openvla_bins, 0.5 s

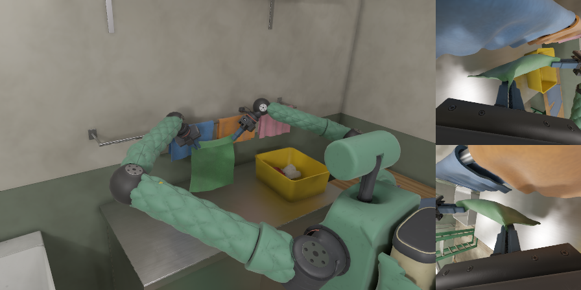R 84 -36 1662, -65 75 13, 38 17 91, 3. L -98 6 1552, 41 50 76, 87 -47 -16, 4. Base. Camera 948, 3 -92 -40

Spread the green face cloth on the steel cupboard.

135 142 121 125 128 126 0 134 142 122 125 129 126 0 128 128 128
